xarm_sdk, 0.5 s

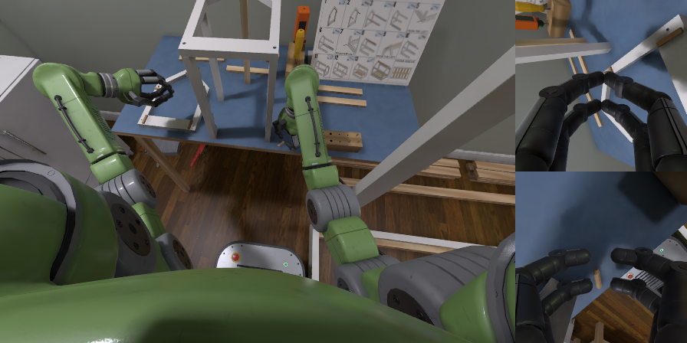R 531 -45 18, 4 0 -100, -74 -67 -3, 19, tips 19 -17 131, 18 18 131, -18 17 131, -18 -18 130. L 578 367 152, 63 -53 -57, -44 37 -82, 0, tips 18 9 146, 18 -4 146, -18 -6 146, -18 7 146. Base. Camera 95 10 628, 43 6 -90, 13 -99 0
right.set_servo_cartesian([530.7, -45.2, 17.5, -178.3, -1.3, -47.6])
right.set_gripper_position(126)
right.move_thumb(18.6, -17.1, 130.7)
right.move_index(18.4, 17.6, 130.9)
right.move_middle(-18.4, 17.5, 131.0)
right.move_ring(-18.4, -17.6, 130.5)
left.set_servo_cartesian([578.3, 366.8, 151.9, -124.9, 0.1, -129.9])
left.set_gripper_position(0)
left.move_thumb(18.4, 9.4, 146.0)
left.move_index(18.4, -3.6, 146.5)
left.move_middle(-18.4, -5.6, 146.0)
left.move_ring(-18.4, 7.4, 145.9)
base.move(0.0, 0.0, 0.0)

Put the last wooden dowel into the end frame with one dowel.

right.set_servo_cartesian([530.1, -43.2, 14.0, -178.2, -0.9, -49.6])
right.set_gripper_position(127)
right.move_thumb(18.6, -17.0, 130.8)
right.move_index(18.4, 17.3, 131.0)
right.move_middle(-18.4, 17.2, 131.1)
right.move_ring(-18.4, -16.9, 131.3)
left.set_servo_cartesian([578.1, 366.6, 152.1, -124.9, 0.1, -129.9])
left.move_thumb(18.4, 8.4, 145.0)
left.move_index(18.4, 0.3, 144.3)
left.move_middle(-18.4, -2.5, 144.8)
left.move_ring(-18.4, 3.9, 144.5)
base.move(0.0, -0.2, 0.0)
